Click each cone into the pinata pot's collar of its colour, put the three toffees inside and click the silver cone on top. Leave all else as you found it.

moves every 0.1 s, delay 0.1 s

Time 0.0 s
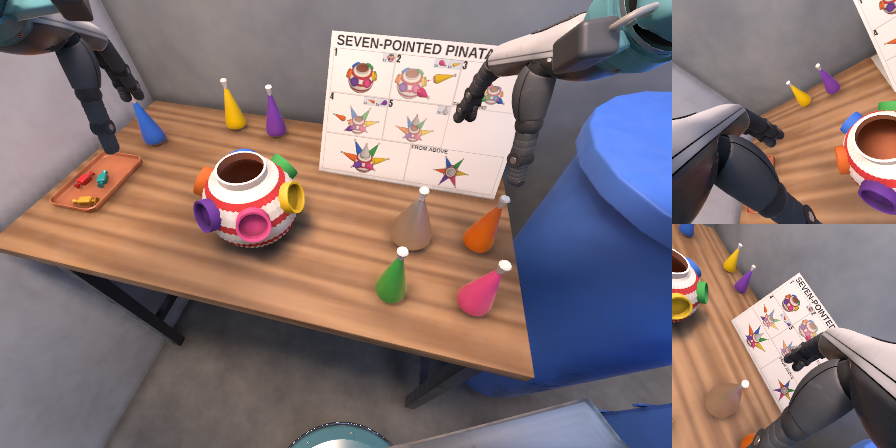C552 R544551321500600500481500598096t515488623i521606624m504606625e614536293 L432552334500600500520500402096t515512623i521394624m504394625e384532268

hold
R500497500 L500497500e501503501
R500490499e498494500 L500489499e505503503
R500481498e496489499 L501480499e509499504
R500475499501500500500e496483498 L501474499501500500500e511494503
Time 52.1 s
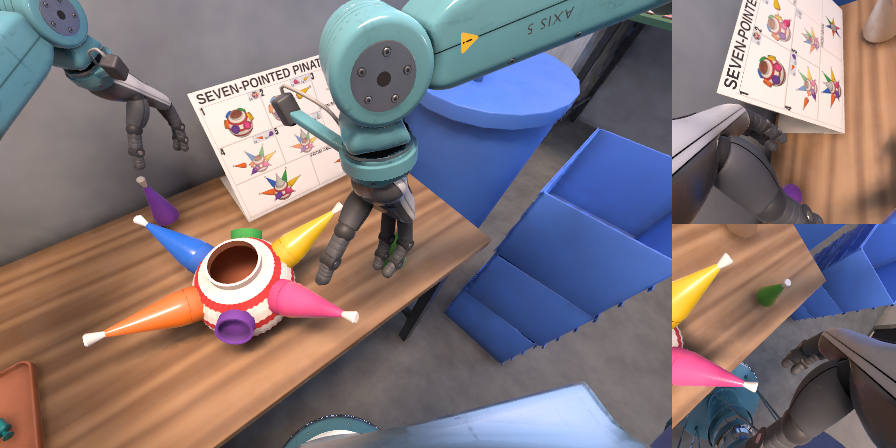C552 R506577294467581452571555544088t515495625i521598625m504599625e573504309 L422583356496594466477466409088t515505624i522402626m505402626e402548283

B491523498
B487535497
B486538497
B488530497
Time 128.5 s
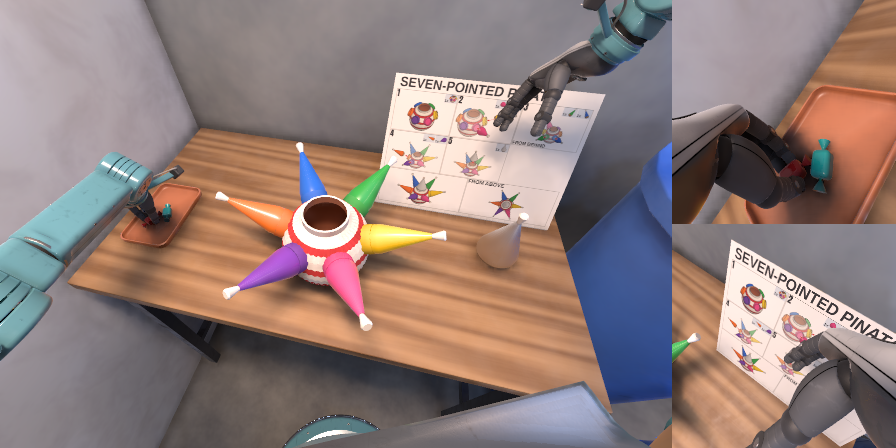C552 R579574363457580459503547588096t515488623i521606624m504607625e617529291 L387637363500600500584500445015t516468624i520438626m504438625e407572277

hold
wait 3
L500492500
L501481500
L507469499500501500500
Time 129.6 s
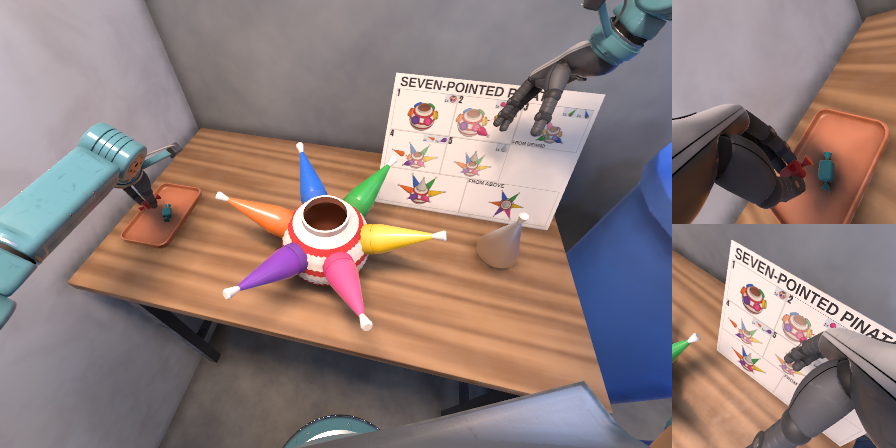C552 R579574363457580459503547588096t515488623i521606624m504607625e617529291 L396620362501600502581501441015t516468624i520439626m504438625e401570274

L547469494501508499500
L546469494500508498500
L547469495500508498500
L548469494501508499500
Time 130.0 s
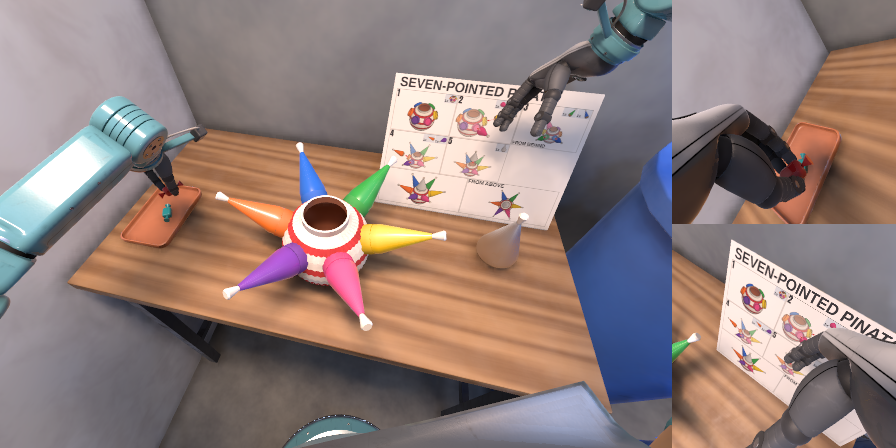C552 R579574363457580459503547588096t515488623i521606624m504607625e617529291 L415606359502600503574501432015t516468624i520439626m504438625e400569275

L548471493501509499500e510492511
L548474492500510499500
L548476490500511499500
L551480488499512499500
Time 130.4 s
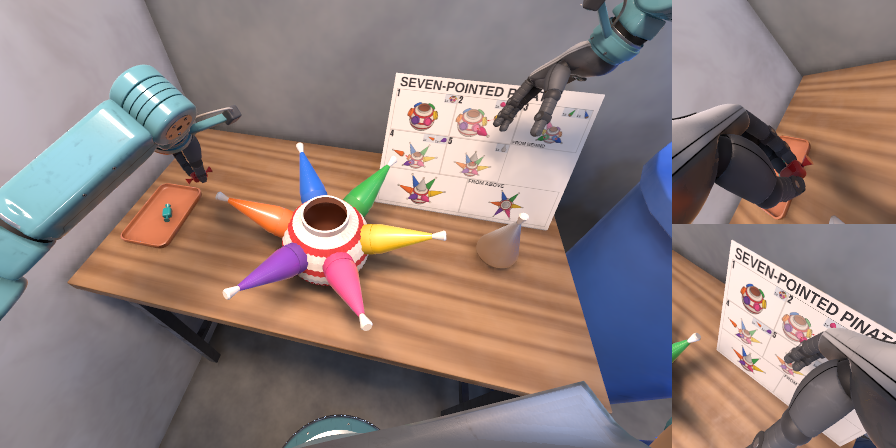C552 R579574363457580459503547588096t515488623i521606624m504607625e617529291 L436594356504600504563501423015t516468624i520439626m504438625e404566279

L551482487499513500500
L552486485499514500500
L552491484499515501500e518496510
L552496482499517501500e518496509
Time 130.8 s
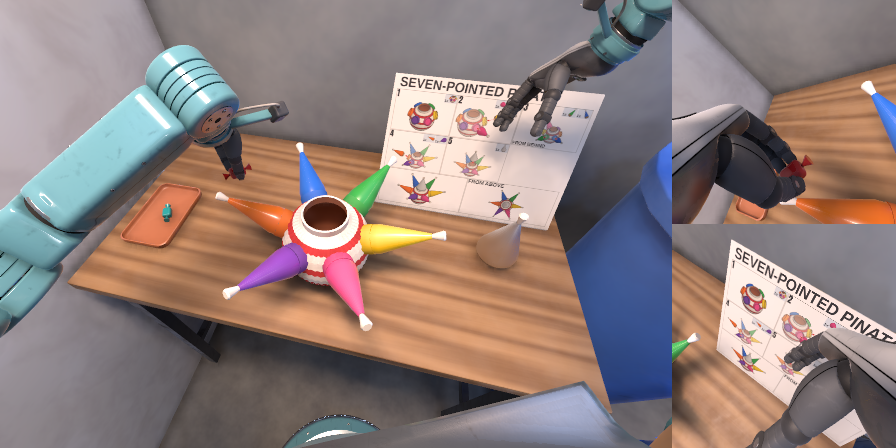C552 R579574363457580459503547588096t515488623i521606624m504607625e617529291 L458588350504600503547500412015t516468624i520439626m504438625e412565283

L552499480499518501500e514490509
L552502478499518502500e511482510
L551505478499518502500e512477511
L548511480499518502500t500485496i500511496e516488509
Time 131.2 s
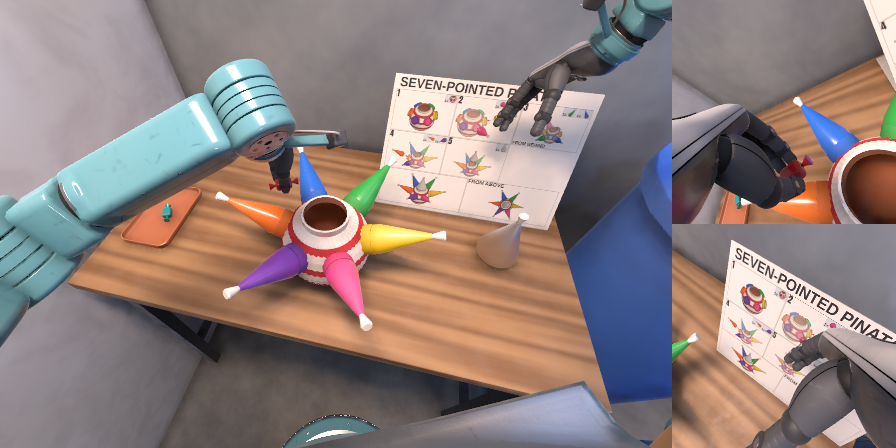C552 R579574363457581459503547588096t515488623i521606624m504607625e617529291 L480588341502600501523501403015t516468624i520439626m504438625e419561288

L542517482499516501500e519502505
L528525488500510500500e513512500
L512529494500504500500
L502525498
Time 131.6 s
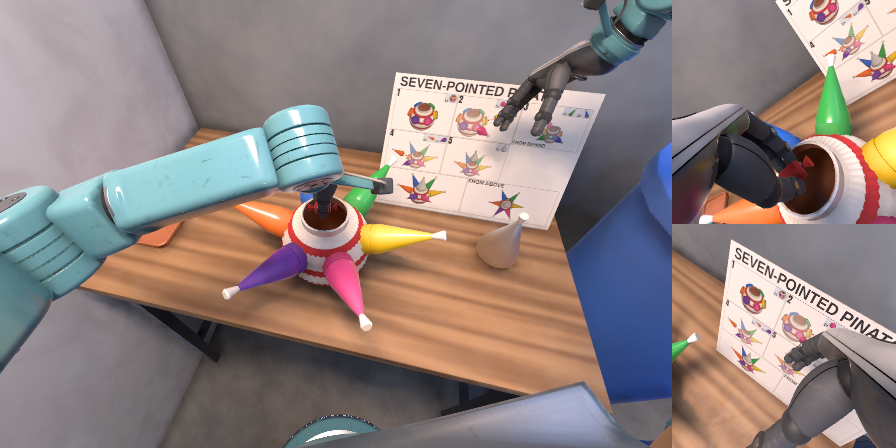C552 R579574363457580459503547588096t515488623i521606624m504607625e616529290 L495596335500600501504501400015t515469625i521440625m504439625e425559290

L500517500
L500508501
Lt502484495
L500500500
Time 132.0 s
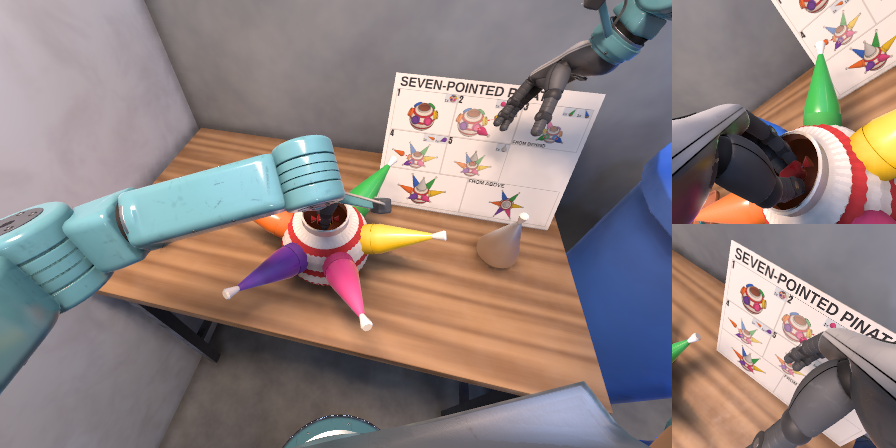C552 R579574363457581459503547588096t515488623i521606624m504607625e617529290 L495602334500600500504500400015t514469625i521440625m504439625e426563289

hold
L500500500500501500500
hold
L499500500500500500500
hold
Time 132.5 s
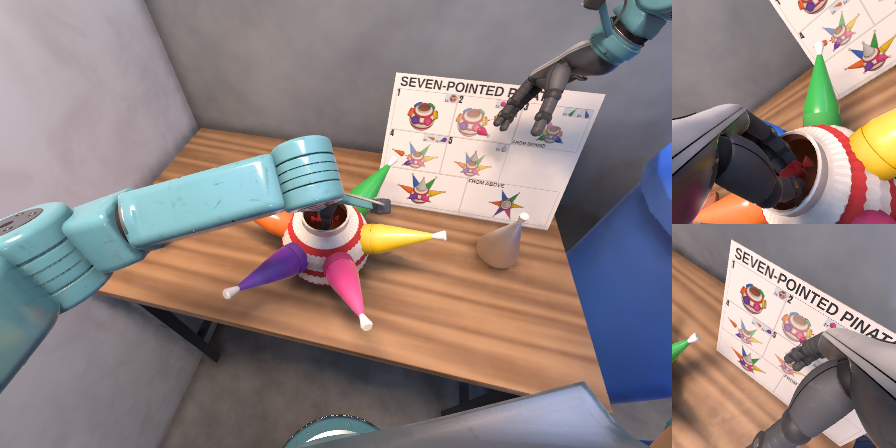C552 R579574363457580459503547588096t515488623i521606624m504607625e617529291 L495602334500600500503500400015t515469625i521439625m504439625e426563289

L500500500
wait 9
Lt503484495
hold
hold
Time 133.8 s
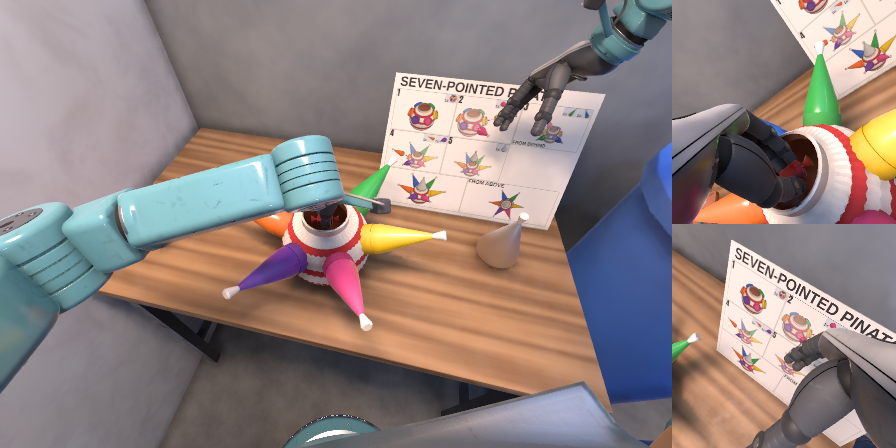C552 R579574363457580459503547588096t515488623i521606624m504607625e617529291 L495602334500600500503500400015t515469625i521439625m504439625e426563288

hold
hold
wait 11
R500502499501501498500 L500499500t501489497i500507498m500504499
R499504499501503495500 L500498500t500497500i500502500m500501500
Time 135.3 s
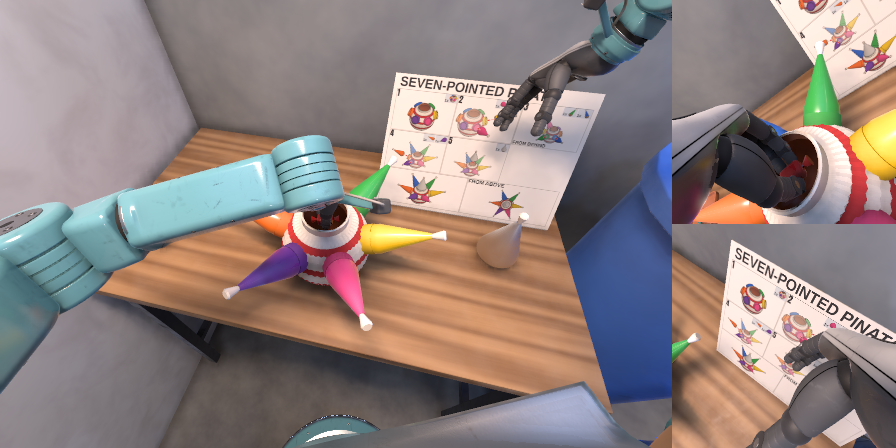C552 R579574363457581459503546588096t515488623i521606624m504607625e617529290 L495602334500600500503500400015t516469625i521439625m504439625e426563288

R499506498502504492500 L500496500t500501500i500499500m500499500
R498508497502505491500 L500493500t500501500i500499500m500499500
R499509497502506490500 L499484501t500501499i500498499m500498499
R498509497502506489500 L495476502500501500500t500502500i500498500m500497500
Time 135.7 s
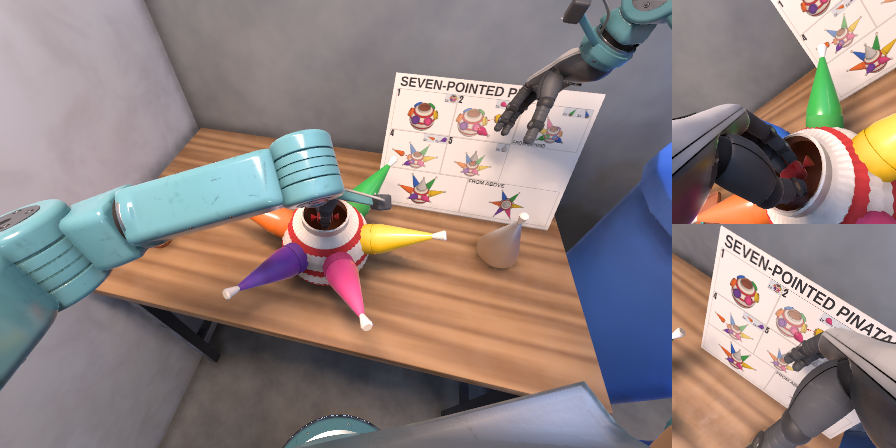C552 R579577362464586464514543589096t515488623i521606624m504607625e618529289 L495599334500600500503500400019t515471625i521438626m504437626e426563289

R498509497502505488500 L480476508499505500500t500506500i500493500m500493500
R498510497502505488500 L465482514498508500500t500511500i500488500m500489500
R497510497502505488500 L455490518498510501500t500514500i500484500m500485500e461489490
R497510497501505488500 L452496520498511501500t500514500i500485500m500486500e461490487
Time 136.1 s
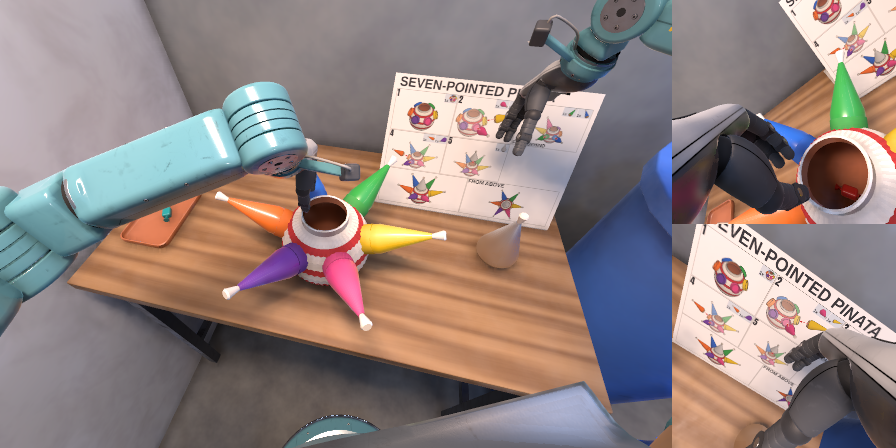C552 R579582361477592469528537589096t515488623i521606624m504607625e618528289 L485591339500600499495499400036t515479625i521428625m504428625e419558288

R498510497501505488500 L451498521498511501500
R498510496501504488500 L451499521499511501500
R499510496501504488500 L451501520499511501500
R499510496501504488500 L451504519499512502500m500499500
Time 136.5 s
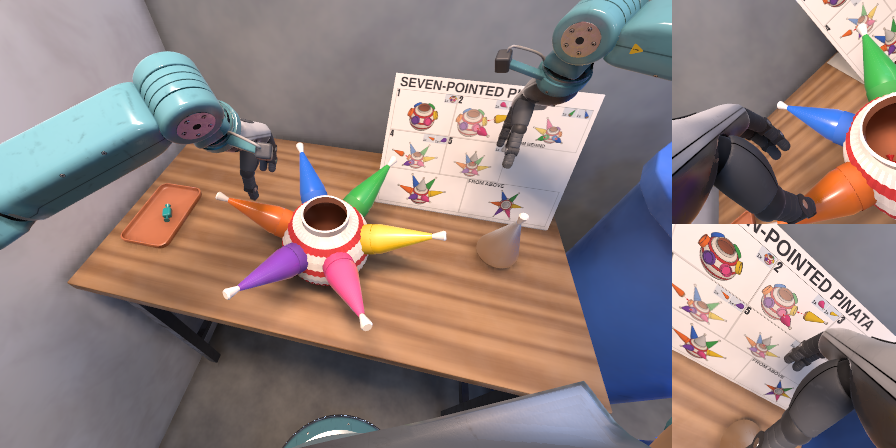C552 R579586360492596472540529587096t515488623i521606624m504607625e616528291 L464590347497600497479496402059t515490625i521416625m504417625e404555283

R499511495500504488500 L451507518500512503500
R499510494500504488500 L452511517501512505500
R499510493500504488500 L453515516502511506500
R500510493500505488500 L454518515503511506500
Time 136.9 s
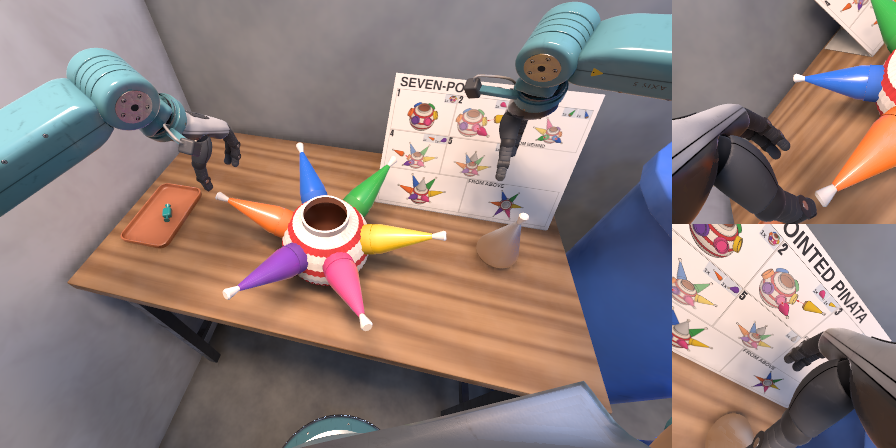C552 R579590358507596473550520584096t515488623i521606624m504607625e612527295 L443594355491600498462495408060t515491625i521416625m504416625e395554277

R501510493499505488500 L454522514504511507500
R501510492498504488500e486497512 L455525513505512508500e491504490
R501510491498504488500 L457528511507512509500e491505490
R502509490498504487500 L459530510508511509500
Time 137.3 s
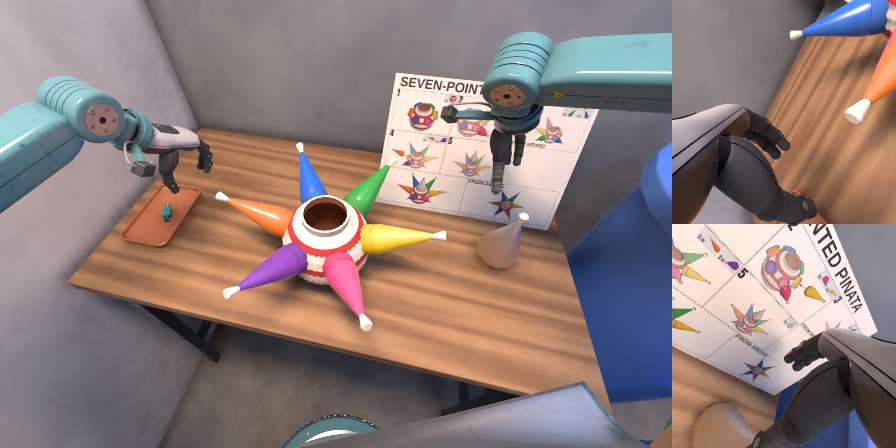C552 R580595354522593470558512580096t515488623i521606624m504607625e607527300 L423603361482598506448495415060t515491625i521416625m504416625e391556273

R503509489498504488500 L461533508508511508500
R504509488497505489500 L462534507509511508500
R504508488497505490500 L463534507509510508500
R504507489497504491500 L466532506509509508500
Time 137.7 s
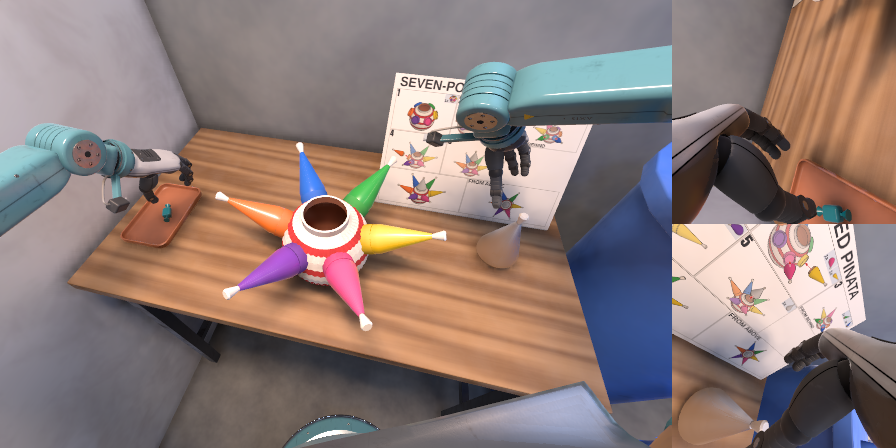C552 R582598349535587465565504576096t515488623i521606624m504607625e602528304 L406617365472594522435498424060t515491625i521416625m504416625e389561269

R503505491498502493500 L473526505508508506500
R503504493498502495500 L480519503506506505500
R501502496499501497500 L489510502
L496504501501501501500
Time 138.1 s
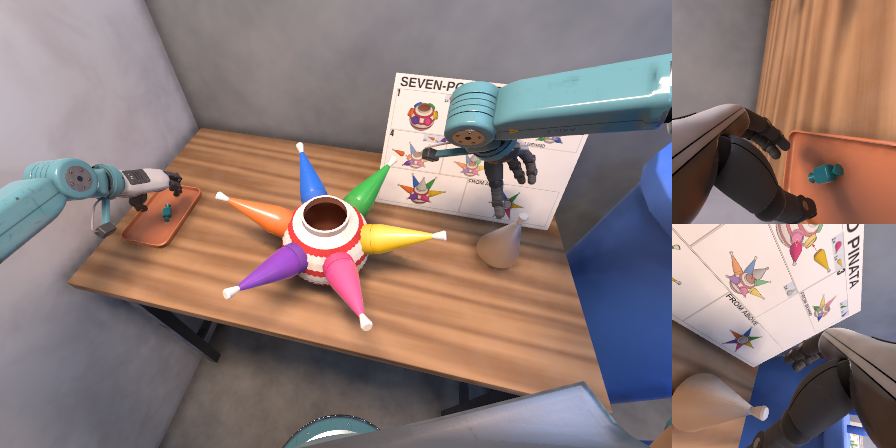C552 R583600345542582461568500573096t515488623i521606624m504607625e599529306 L395627368468588534428500431060t515491625i521416625m504416625e391567267

hold
hold
hold
hold
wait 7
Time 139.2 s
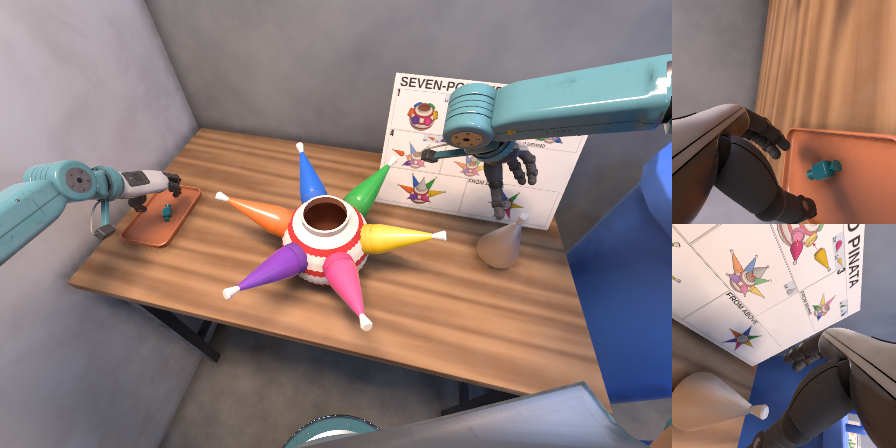C552 R583600345542582461568500573096t515488623i521606624m504607625e599529306 L395627368468588534428500431060t515491625i521416625m504416625e391567268

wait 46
R502508499 L500507501t500499500i500503500m500503500
R504517497 L500513502500499500500t500496500i500505500m500505500
R506523495 L501516503500498500500i500505500m500505500
R506525495 L500515502i500505500m500505500
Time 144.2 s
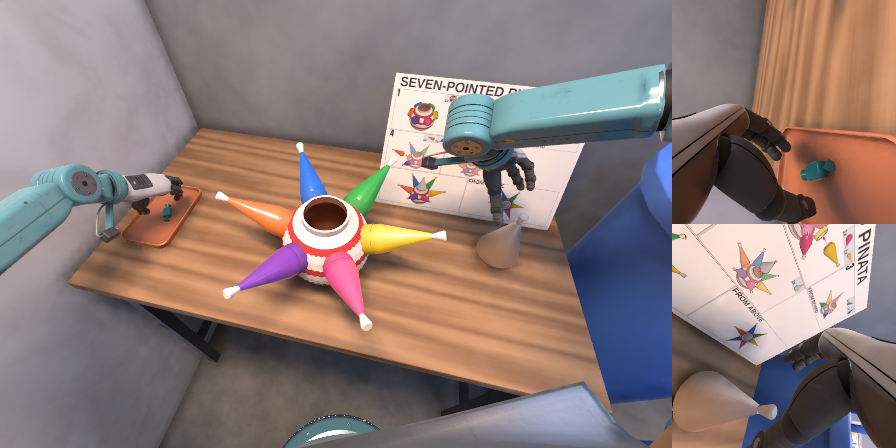C552 R584605345542582461568500573096t515488623i521606624m504607625e599531306 L395631368467588533428500430055t515489625i521419625m504419625e392568268

R507528494 L500514501t500497500i500505500m500505500
R507529494499500500500 L500511500t500497500i500505500m500505500
R507529494 L501507500t500496500i500505500m500505500
R506527494 L500504500t500495500i500505500m500505500
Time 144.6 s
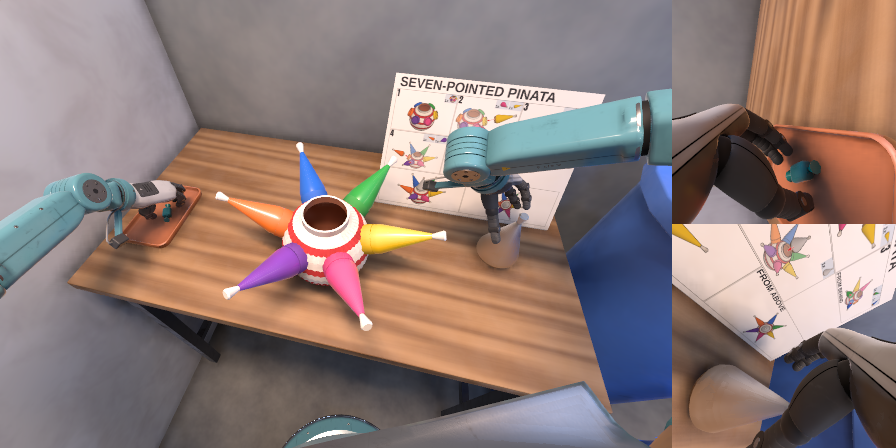C552 R587616342542582460568500573096t515488623i521606624m504607625e599536306 L395636369467588533429500430045t515485625i521425625m504425625e396571270

R505524494 Lt500495500i500505500m500505500
R504521495 Lt500495500i500505500m500505500
R504516497 Lt500494500i500505500m500505500
R503512497 Lt500494500i500505500m500505500
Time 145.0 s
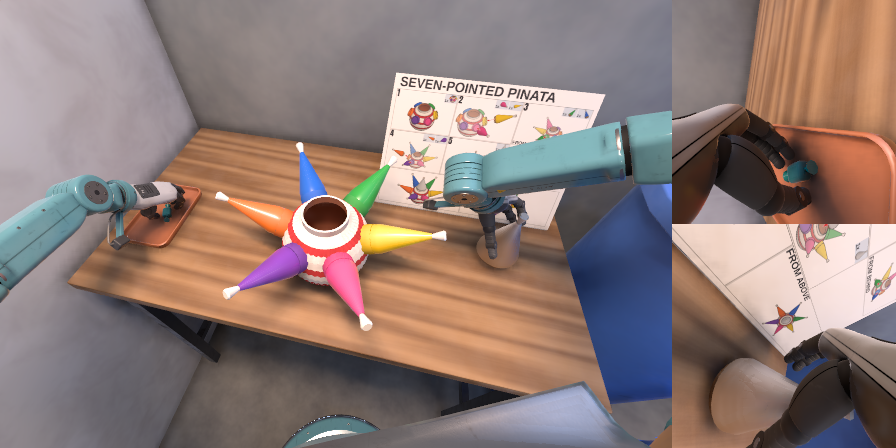C552 R589626340542582460568500573096t515488623i521606624m504607625e599541307 L395637369467588533429500430033t516480625i521432625m504432626e396571270

R502507498 Lt500494500i500505500m500505500
Lt500494500i500505500m500505500
Lt499494500i500505500m500506500
Lt499494500i500505500m500506500
